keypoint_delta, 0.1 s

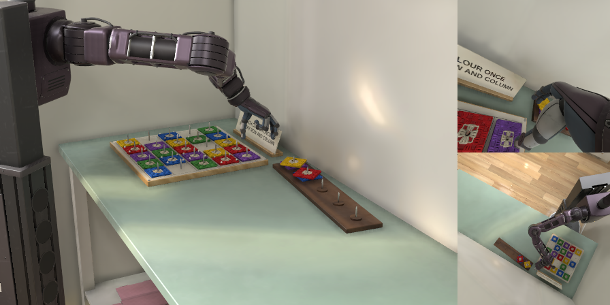R 73 636 1890, 0 100 1, 100 0 4, 69, tips 13 -2 104, 20 80 105, 6 80 105, -8 33 56, -18 33 50. Base. Camera 717, 0 34 94, 100 1 0

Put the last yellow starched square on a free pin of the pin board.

R531501468497499513505499482t500499500i500500500m500501500r500500500l500500500 B500500500
